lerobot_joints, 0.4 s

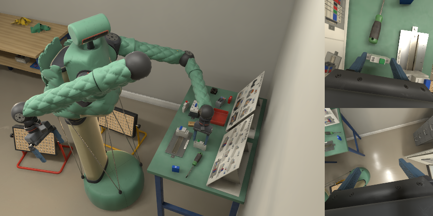R joints 131 16 60 138 -112 -92 31, 104 -661 520, 41 -15 -90, -22 -97 6, 110. L joints 71 21 -89 93 -96 69 -38, 731 -135 79, -11 -32 -94, -95 31 0, 67. Torso joints 798. Base. Camera 748 -1362 1534, -15 71 -69, 98 18 -3
{"right_j1.pos": 130.9, "right_j2.pos": 16.2, "right_j3.pos": 59.5, "right_j4.pos": 138.0, "right_j5.pos": -111.6, "right_j6.pos": -91.8, "right_j7.pos": 31.2, "right_grip.pos": 100, "left_j1.pos": 71.3, "left_j2.pos": 20.7, "left_j3.pos": -88.7, "left_j4.pos": 92.7, "left_j5.pos": -95.9, "left_j6.pos": 69.3, "left_j7.pos": -37.9, "left_grip.pos": 61, "t1.pos": 797.6, "forward.pos": 0.0, "left.pos": 0.0, "turn_left.pos": 0.0}

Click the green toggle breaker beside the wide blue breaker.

{"right_j1.pos": 130.9, "right_j2.pos": 16.1, "right_j3.pos": 59.5, "right_j4.pos": 138.1, "right_j5.pos": -111.6, "right_j6.pos": -91.8, "right_j7.pos": 31.1, "right_grip.pos": 100, "left_j1.pos": 70.3, "left_j2.pos": 20.3, "left_j3.pos": -89.3, "left_j4.pos": 91.9, "left_j5.pos": -96.9, "left_j6.pos": 68.2, "left_j7.pos": -38.2, "left_grip.pos": 61, "t1.pos": 797.7, "forward.pos": 0.0, "left.pos": 0.1, "turn_left.pos": 0.0}
